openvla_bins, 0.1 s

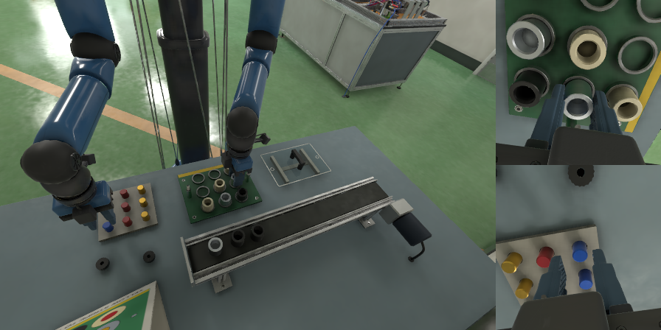R -359 137 552, -12 63 76, -91 23 -33, 32. L -38 40 708, -11 64 76, -39 -74 56, 31. Base. Camera 614, 12 -64 -76

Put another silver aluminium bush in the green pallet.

128 128 128 128 128 128 86 128 130 130 128 128 128 1 128 128 128
